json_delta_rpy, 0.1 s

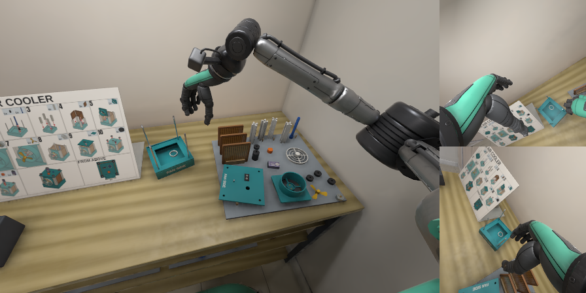R 511 -58 274, -8 8 -99, 81 59 -1, 56, tips 15 12 124, 21 82 126, 4 83 125, -12 83 122, -28 88 109. L 580 69 566, 0 0 -100, -100 0 0, 96, tips 15 12 123, 21 -106 124, 4 -106 125, -13 -107 122, -28 -104 102. Base. Head -14 41. Camera 109 -20 549, 69 -18 -70, -23 -97 1

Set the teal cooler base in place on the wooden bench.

{"right": {"position": {"x": 6.6, "y": 16.1, "z": -16.3}, "rotation": {"roll": -0.7, "pitch": -0.3, "yaw": -2.0}, "grip": 0.45, "thumb": {"thumb_x": 0.0, "thumb_y": 8.9, "thumb_z": -0.9}, "index": {"index_x": 0.0, "index_y": 1.7, "index_z": -0.9}, "middle": {"middle_x": 0.0, "middle_y": 6.0, "middle_z": -1.0}, "ring": {"ring_x": 0.0, "ring_y": 2.0, "ring_z": 0.0}, "little": {"little_x": -0.1, "little_y": 1.5, "little_z": -0.1}}}
